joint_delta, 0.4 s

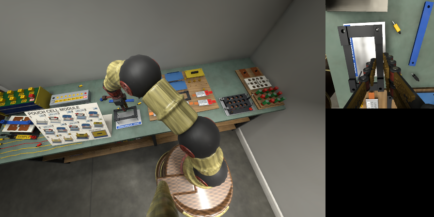R joints -43 30 27 83 0 40 126, 483 431 112, 0 0 -100, 99 12 0, 17. Torso joints 271. Camera 40 192 941, 45 -5 -89, -9 -100 0

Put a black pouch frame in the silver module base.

R500504502499500494500493
